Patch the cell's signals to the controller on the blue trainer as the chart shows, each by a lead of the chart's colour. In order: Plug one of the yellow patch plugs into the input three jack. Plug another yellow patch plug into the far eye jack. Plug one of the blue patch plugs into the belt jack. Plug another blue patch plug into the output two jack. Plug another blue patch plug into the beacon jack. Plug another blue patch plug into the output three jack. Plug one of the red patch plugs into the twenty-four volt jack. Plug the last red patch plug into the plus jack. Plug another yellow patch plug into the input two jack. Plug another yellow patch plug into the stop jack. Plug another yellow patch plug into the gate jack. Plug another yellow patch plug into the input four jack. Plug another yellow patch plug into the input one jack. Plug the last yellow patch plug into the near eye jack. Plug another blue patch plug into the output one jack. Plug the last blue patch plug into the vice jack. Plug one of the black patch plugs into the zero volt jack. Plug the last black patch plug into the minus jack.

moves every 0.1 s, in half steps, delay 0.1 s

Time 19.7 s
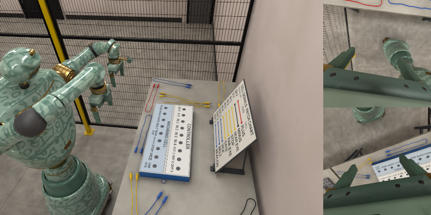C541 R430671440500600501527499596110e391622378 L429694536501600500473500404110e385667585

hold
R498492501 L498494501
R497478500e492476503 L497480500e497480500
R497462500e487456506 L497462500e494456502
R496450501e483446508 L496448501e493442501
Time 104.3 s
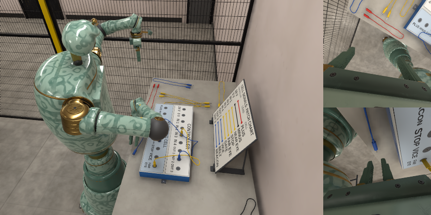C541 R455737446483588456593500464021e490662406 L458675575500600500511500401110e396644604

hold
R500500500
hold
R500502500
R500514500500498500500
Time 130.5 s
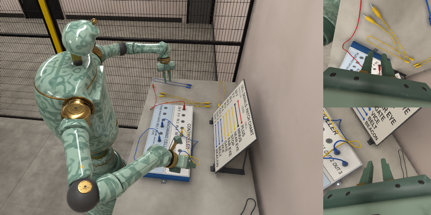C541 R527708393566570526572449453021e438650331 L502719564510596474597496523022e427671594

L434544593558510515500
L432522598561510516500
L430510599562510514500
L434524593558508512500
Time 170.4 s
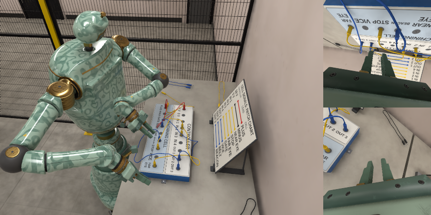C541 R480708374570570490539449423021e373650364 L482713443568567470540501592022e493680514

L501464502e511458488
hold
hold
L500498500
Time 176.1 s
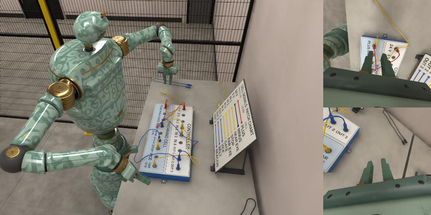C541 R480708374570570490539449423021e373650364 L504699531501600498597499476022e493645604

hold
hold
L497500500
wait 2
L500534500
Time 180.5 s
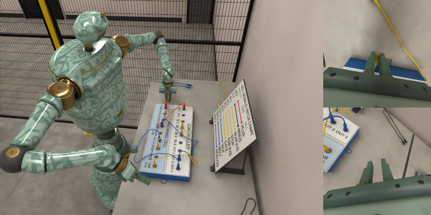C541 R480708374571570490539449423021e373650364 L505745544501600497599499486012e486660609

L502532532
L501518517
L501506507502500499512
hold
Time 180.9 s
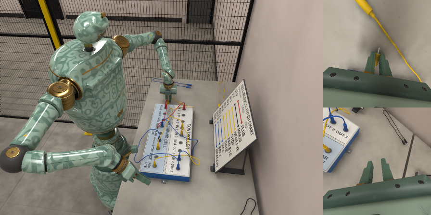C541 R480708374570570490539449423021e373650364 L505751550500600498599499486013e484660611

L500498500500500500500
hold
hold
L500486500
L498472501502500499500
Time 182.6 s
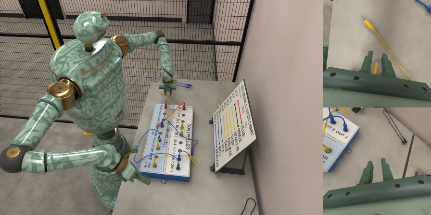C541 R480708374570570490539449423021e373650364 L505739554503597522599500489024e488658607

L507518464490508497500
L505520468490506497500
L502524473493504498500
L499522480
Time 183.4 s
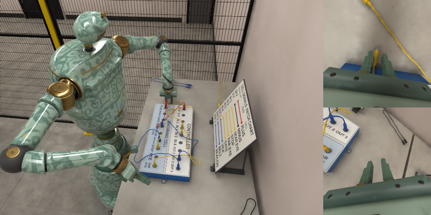C541 R480708374570570490539449423021e373650364 L506748543506599514598496483024e493664601

hold
hold
L498504497497502500500
L497506492497502500476
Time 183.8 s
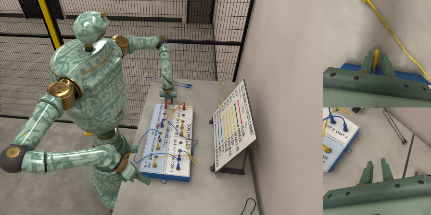C541 R480708374570570490539449423021e373650364 L506749542506599514598496483024e493664601

L498504494
hold
hold
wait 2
L499476498
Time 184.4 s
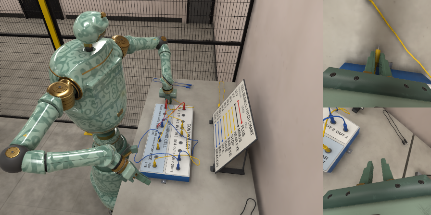C541 R480708374570570490539449423021e373650364 L506749541506599513598496482012e493665600

L499446498
L498412501498500501500
L497390502
L496380495497502505500
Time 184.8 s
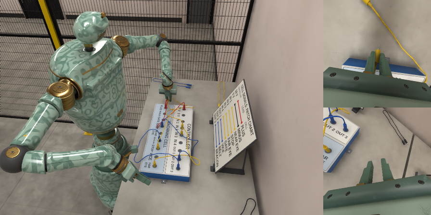C541 R480708374570570490539449423021e373650364 L506735541507599512598496482012e491658604

L495382484492506509500e496450511
L491396466482510516500
L488418446472514522500
L483452424460518527500
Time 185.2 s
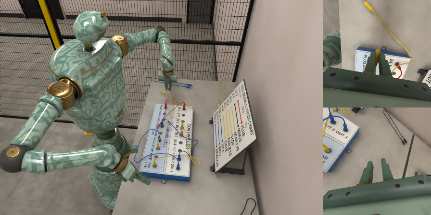C541 R480708374570570490539449423021e373650364 L504712536499600503597502477012e491650606

L482478407451518529500
L482490400443516525500
L481494395438512521500
L479504394436506515500
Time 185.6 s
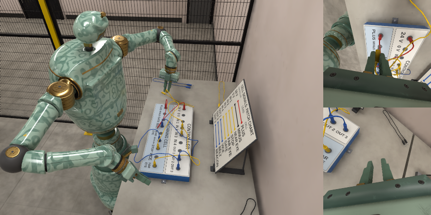C541 R480708374570570490539449423021e373650364 L501707520481595474593509464012e492652604

L481522395439500510500
L485556417452496507500
L490588442467496503500
L495594468480496501500
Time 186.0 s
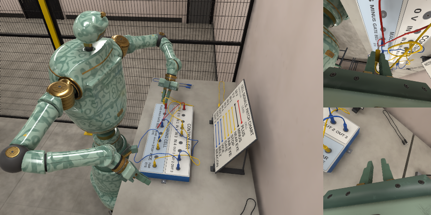C541 R480708374570570490539449423021e373650364 L497713499472575440591501459012e492662602

L496578485
L498546497
hold
hold
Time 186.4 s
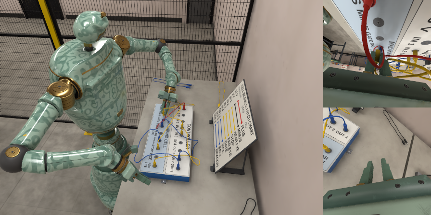C541 R480708374570570490539449423021e373650364 L496728495473569433592498461012e491671599

hold
L498510497498500501500
L496518495
L498518497497500500500
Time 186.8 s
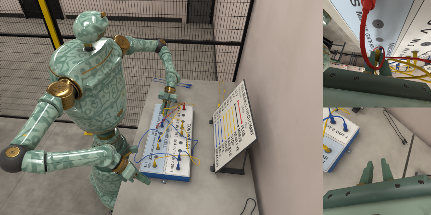C541 R480708374570570490539449423021e373650364 L496729495473569433592498461012e491671599

L499512498
L498510501
L498510501
L500510500
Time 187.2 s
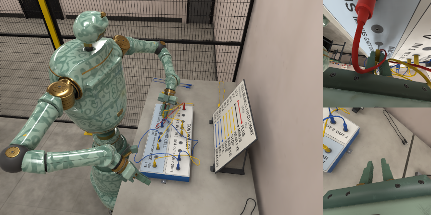C541 R480708374570570490539449423021e373650364 L496733494473568432592498461012e491673598

L500510500
hold
L500504500
hold
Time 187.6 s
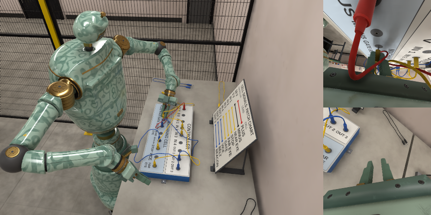C541 R480708374570570490539449423021e373650364 L496734494473568432592498461012e491674598

hold
L500510500503500500500
L498516501
L498514501
hold
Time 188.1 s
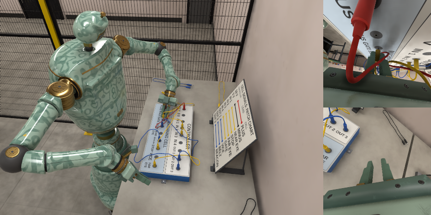C541 R480708374570570490539449423021e373650364 L496735494473569433592498461012e491674598

hold
hold
L498512501
L498518501
L498518501504500499500
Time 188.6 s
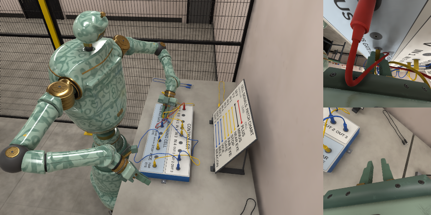C541 R480708374571570490539449423021e373650364 L496736494473568432592498461012e491675598

hold
hold
L498508501
L498504501500500500500
L498500501
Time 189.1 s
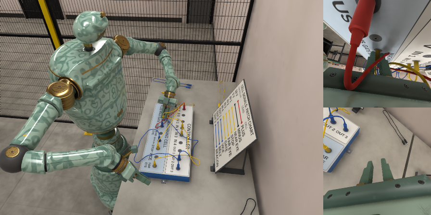C541 R480708374570570490539449423021e373650364 L496737494473569433592498461012e491675597

hold
hold
L500500500504500499500e508492494
L499502498506500498500
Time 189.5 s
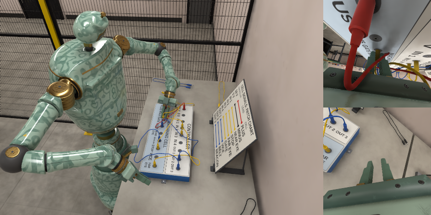C541 R480708374570570490539449423021e373650364 L496737494473569433592498461012e491675598

L500506500506500498500
L500508500
L500510500
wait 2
L498516501504500499500
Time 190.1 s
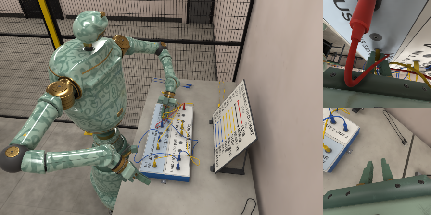C541 R480708374571570490539449423021e373650364 L496737494474571435592498461012e492674597

L498520501
L498522501
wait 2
L498520501
L500516500504500499500
L500510500
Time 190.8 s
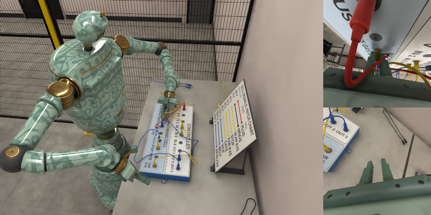C541 R480708374571570490539449423021e373650364 L496737494474571435592498461012e492674597

L500510500503500500500
hold
hold
L498506501494500502500
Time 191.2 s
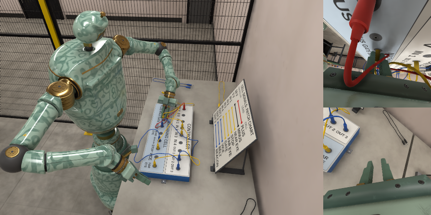C541 R480708374571570490539449423021e373650364 L496737494474571435592498461012e492674597

L500502503487500506500
L500504503
L498508501
L498510501
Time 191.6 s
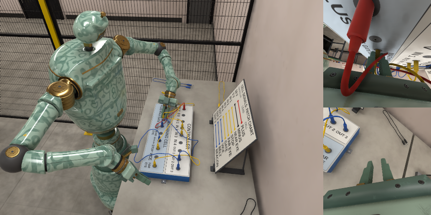C541 R480708374571570490539449423021e373650364 L496737494472566431592498461012e490675598

hold
hold
L498516501
L498520501
L498522501503500500500
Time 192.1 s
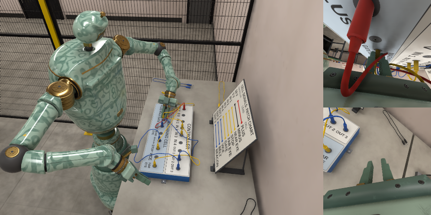C541 R480707374571570490539449423021e373650364 L496737495472566430592498461012e490675598

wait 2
L498520501
L498516501503500500500
L498510501501500502500
hold
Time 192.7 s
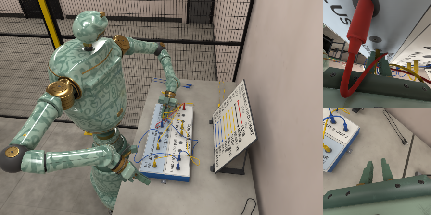C541 R480708374571570490539449423021e373650364 L496737495472566430592498461012e490675598

hold
hold
L498504501
L498498501
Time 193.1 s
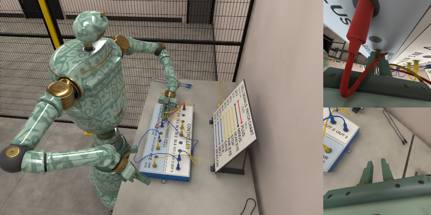C541 R480708374571570490539449423021e373650364 L496737495472566430592498461012e490675598

hold
hold
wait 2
L498500501
L498502501498500501510
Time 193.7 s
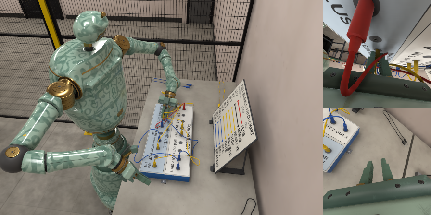C541 R480708374570570490539449423021e373650364 L496737494472566431592498461012e490675598

hold
L502496503
L508472519
L514446537
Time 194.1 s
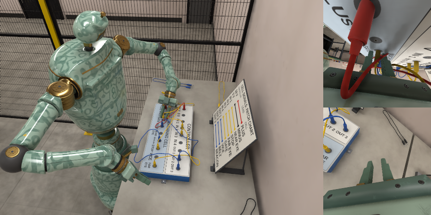C541 R480708374570570490539449423021e373650364 L496737495471566430592499461022e490675598

L513416533
L506396518
L504386518
L505388529504500502500
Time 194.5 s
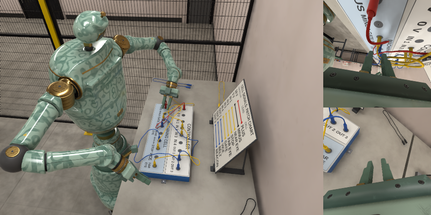C541 R480708374571570490539449423021e373650364 L498720501472566430592498461022e488666605

L507398551512500506500
L508416571522500511500
L504446586535498518500
L503476594547494521500
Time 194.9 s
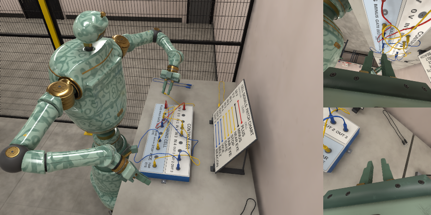C541 R480708374571570490539449423021e373650364 L500698514469572438592507462022e483653613

L502492593556490522500
L500498587557486521500
L497500579556484516500
L496502575557482514500
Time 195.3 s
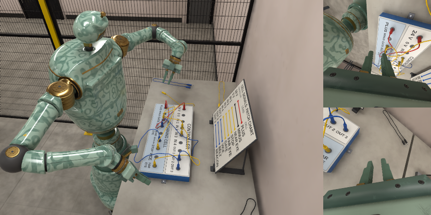C541 R480708374570570490539449423021e373650364 L501696531462584462592531475022e483651613

L496504572557480511500
L498510568557478508500
L495520565558476505500
L494530563557474504500
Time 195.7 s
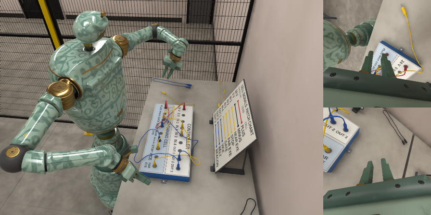C541 R480708374570570490539449423021e373650364 L500697546458590492590542505022e484650613

L494538561555472502500
L494546561556472499500e509502493
L495550558555472495500e509502493
L495554558553470493500
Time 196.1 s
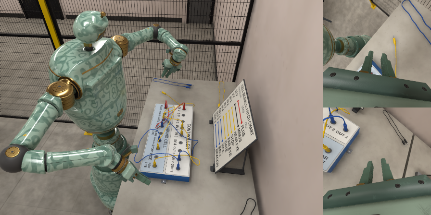C541 R480708374570570490539449423021e373650364 L499705559455587519585535539022e485650611

L495568555552470492500
L494582551547474491500
L497598541537480491500
L498604530525486493500
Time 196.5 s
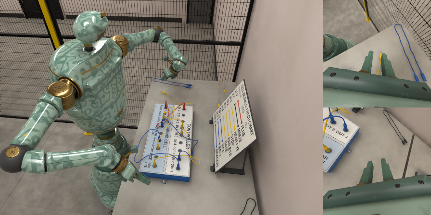C541 R480708374570570490539449423021e373650364 L498720571453579540575511566022e488654609

L498592517512492496500
L499572508
L500540503500500497500
L500514500
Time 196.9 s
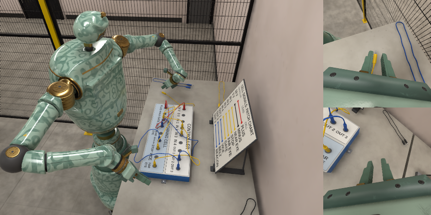C541 R480708374570570490539449423021e373650364 L497740575452575545570502572022e490663605

hold
hold
hold
hold
L498512501500498500500
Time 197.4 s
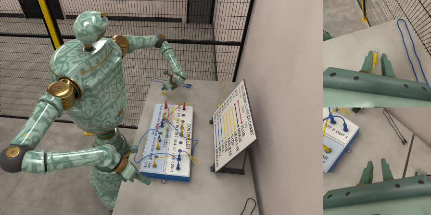C541 R480708374570570490539449423021e373650364 L497741575452575545570501572022e490663604

L498526501500496500500
L498534501500494500500
L498536501
L498530501
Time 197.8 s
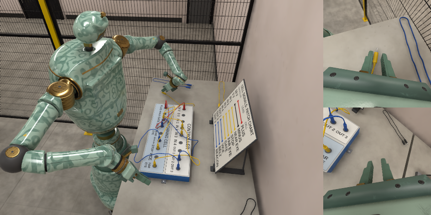C541 R480708374570570490539449423021e373650364 L497746576451575544568501574022e490666603

L500522500
L500518500
L500512500
L500506500
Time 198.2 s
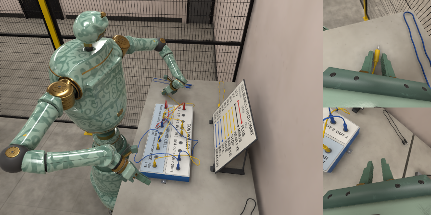C541 R480708374570570490539449423021e373650364 L497752576451575544567501574022e491669601

L500504500499500498500
hold
L500504500499500498478
hold
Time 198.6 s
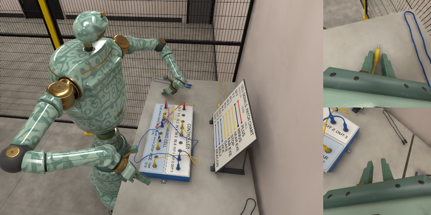C541 R480708374571570490539449423021e373650364 L497752576451575544567501574022e490669601

hold
L501504502500500500500
hold
hold
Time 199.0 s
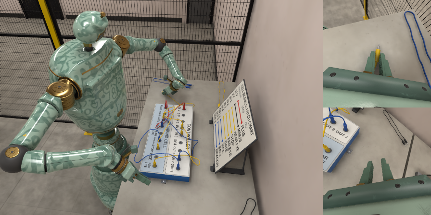C541 R480708374571570490539449423021e373650364 L497752575451575544567501574012e491669601

L498470501
L498434501
L498404501
L497388500
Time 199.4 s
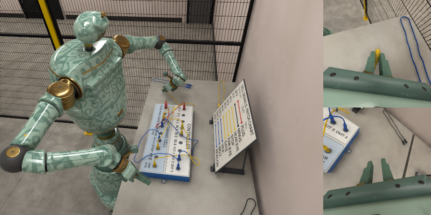C541 R480708374570570490539449423021e373650364 L497740576452576543567500574012e489663606

L497382500
L499384498500498503500
L499402498
L496424498e496460508
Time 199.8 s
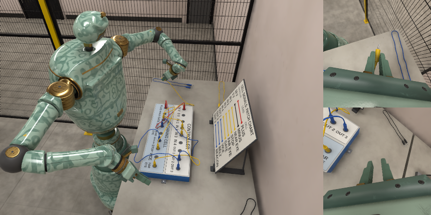C541 R480708374570570490539449423021e373650364 L497719576452577543567501574012e487654610

L497456500
hold
hold
hold
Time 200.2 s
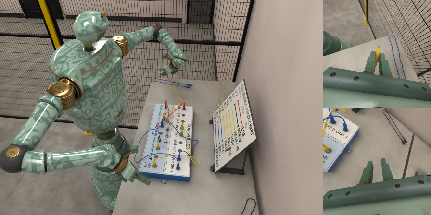C541 R480708374570570490539449423021e373650364 L497711576451576543567501574012e486649611

hold
hold
B496495508
B490487522
B485479536
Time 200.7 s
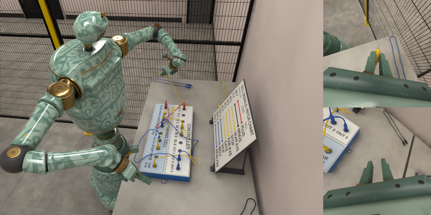C541 R481708375570570491541449424021e373650363 L495712577450575543566501575012e484649611

B481473546
B478470552
B478470552
B480473546
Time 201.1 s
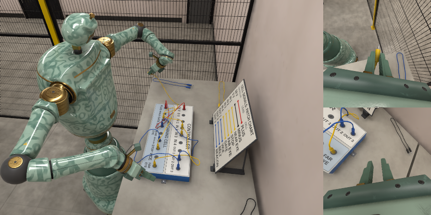C541 R485708379571570501551449430021e380650354 L471711581445576535555501584012e458649614

B485479535
B491487522
hold
hold
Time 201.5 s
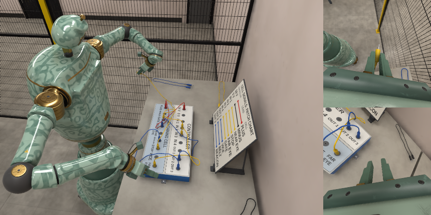C541 R488708382571570507557449435021e386650347 L455711582442576530547500588012e437649613

L501500502
hold
hold
hold
